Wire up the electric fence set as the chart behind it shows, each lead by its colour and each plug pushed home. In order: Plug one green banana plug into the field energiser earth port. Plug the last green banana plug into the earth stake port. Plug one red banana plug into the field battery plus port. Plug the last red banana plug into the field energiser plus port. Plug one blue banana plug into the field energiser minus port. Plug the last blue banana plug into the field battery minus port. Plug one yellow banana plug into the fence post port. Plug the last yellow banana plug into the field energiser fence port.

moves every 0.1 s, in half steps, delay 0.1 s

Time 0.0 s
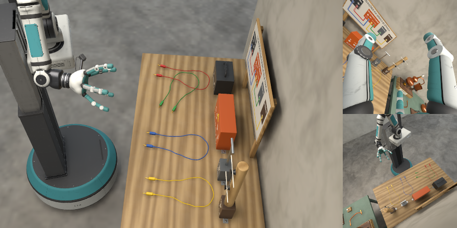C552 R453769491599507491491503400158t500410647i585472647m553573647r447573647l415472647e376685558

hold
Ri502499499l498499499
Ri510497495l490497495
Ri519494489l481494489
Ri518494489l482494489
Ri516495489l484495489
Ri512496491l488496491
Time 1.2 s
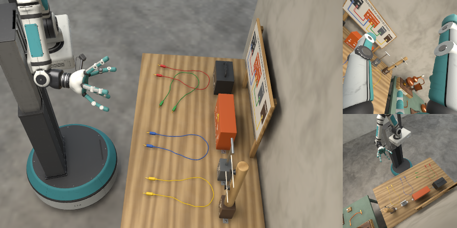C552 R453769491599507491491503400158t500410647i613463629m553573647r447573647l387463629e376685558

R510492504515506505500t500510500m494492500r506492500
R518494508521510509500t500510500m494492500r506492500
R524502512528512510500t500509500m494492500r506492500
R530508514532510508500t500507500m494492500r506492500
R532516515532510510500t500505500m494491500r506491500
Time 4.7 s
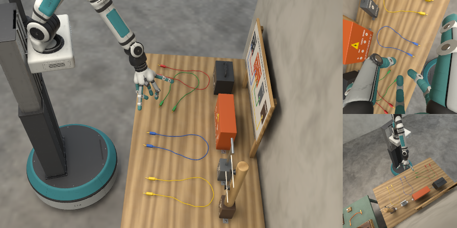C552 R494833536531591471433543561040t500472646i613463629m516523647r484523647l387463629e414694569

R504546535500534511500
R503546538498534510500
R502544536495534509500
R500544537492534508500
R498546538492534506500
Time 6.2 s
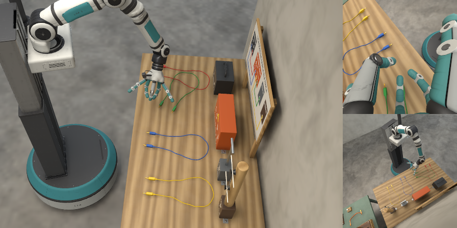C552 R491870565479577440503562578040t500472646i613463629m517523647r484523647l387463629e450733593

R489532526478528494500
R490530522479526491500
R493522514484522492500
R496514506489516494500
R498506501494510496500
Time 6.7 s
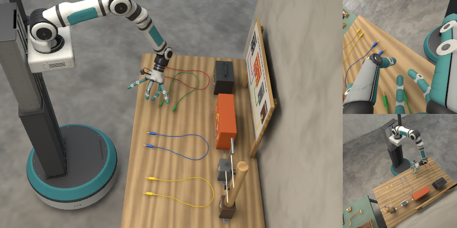C552 R489878571469567433525574562040t500472646i613463629m517523647r484523647l387463629e454749601

R497502499497504497500
hold
R499498498500500500500
R499498498
hold
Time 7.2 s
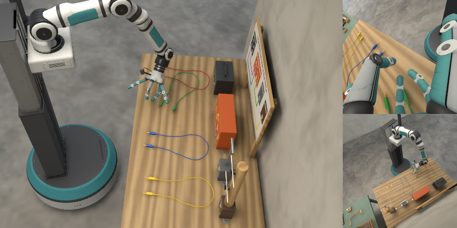C552 R489878571467566432528576559040t500472646i613463629m517523647r484523647l387463629e455751601

hold
hold
R498498496
R497496497
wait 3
B503501500
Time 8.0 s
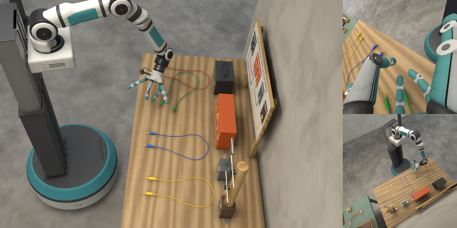C552 R488878571467566432528575559040t500472646i613463629m517523647r484523647l387463629e455751601

B511505500
B521510500
R503502501 B531514500
B537517500
B539518500
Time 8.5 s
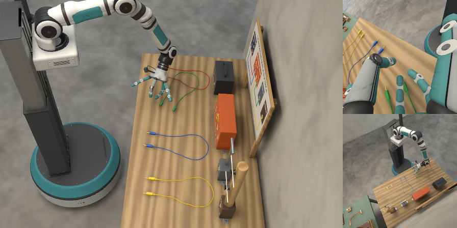C552 R495878576468566432528575559040t500472646i613463629m517523647r484523647l387463629e462751606

B537517500
B531514499
B522509499
B511504500
hold
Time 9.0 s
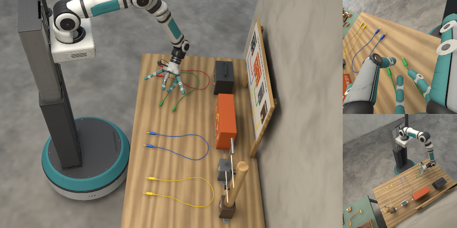C552 R511878589467565432528576559040t500472646i613463629m517523647r484523647l387463629e477751618

hold
hold
hold
hold
hold
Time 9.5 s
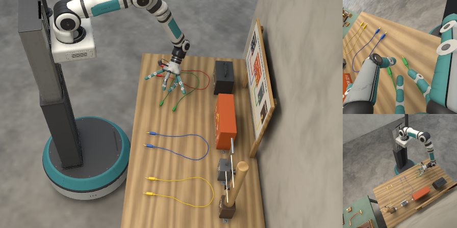C552 R512878589467566432528575559040t500472646i613463629m517523647r484523647l387463629e478751619

hold
hold
hold
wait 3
R494510492
R491522484
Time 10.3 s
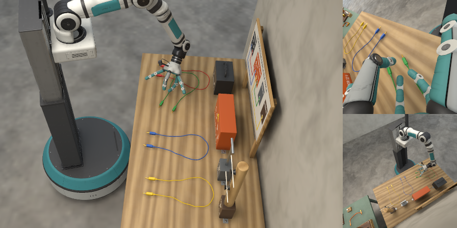C552 R512878589467566432528575559040t500472646i613463629m517523647r484523647l387463629e478751619

R486534476500502500500
R482544468500504500500
R482546466
R482540468m500499500r500499500
R485530474t500501500m499499500
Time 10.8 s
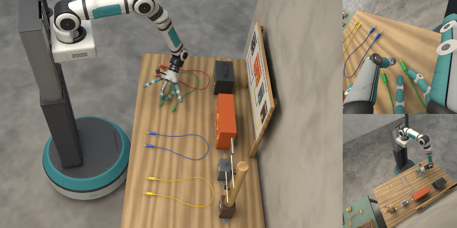C552 R508889582466565432529576559040t500472646i613463629m517523647r484523647l387463629e480758615

R488524481m499498500r501498500
R496516491t500502499i500500501m498498499r502498499l500500501
R499512498t500508497i497501503m495493497r505493497l503501503
Rt500515493i494502505m491490494r508489494l506502505
Rt500517491i492503507m490490493r509489493l508503507
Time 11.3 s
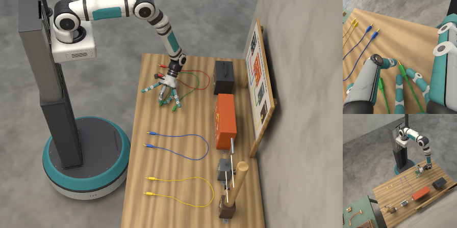C552 R507894579466566433529575559027t500478644i611464631m514516645r487516645l389464631e481762613

Rt500494504i504499496m502506503r498506503l496499496
R497498499t500489507r498509504
Rt500492507m502508504r499508504
Rt500502502
Rt500502499i504499496m499502501r502502501l496499496
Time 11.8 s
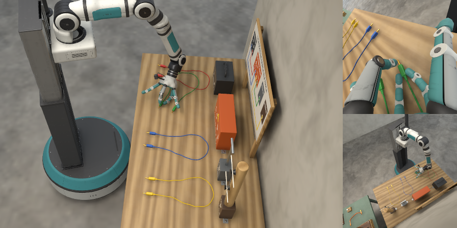C552 R506894578466566433529576559027t500478647i609465633m514515645r486515646l391465633e481763613

Rt500507495i502499498m495497498r505497497l498499498
Rt500513491i499500501m491492494r509492493l501500501
Rt500516489i496501503m489489491r511489491l504501503
Rt500511493i495502504m490491493l505502504
Rt500505498i494502504r510493495l506502504
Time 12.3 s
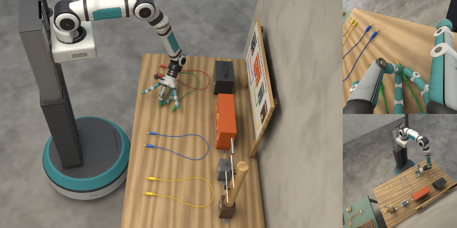C552 R506895579466566433529576559007t500494637i606465635m512508642r488508642l394465635e481763613

Rt500501501i494502504m490496496l506502504
Ri494502504l506502504
Ri493502504l507502504
Ri493502504l507502504
R499492498t500501499i494502503l506502503
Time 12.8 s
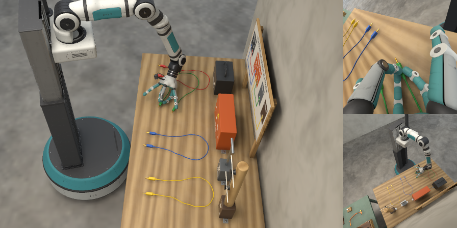C552 R506895579466565432529576559005t500496637i597469641m512506642r488506642l403469641e481763613

R499484498i495502503l505502503
R497474499i496502502l504502502
R497464499i497501502
R499456498l502501501
R497458499
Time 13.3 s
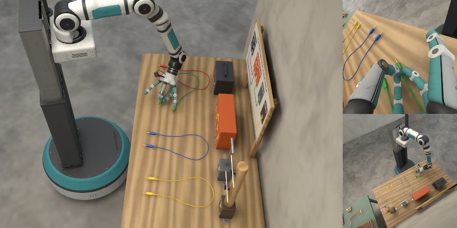C552 R506888579466566432529575559004t500496636i590471645m512506642r488506642l410471645e480758613

R497468499l501500500
R499478498i500500499
R499488498
hold
hold
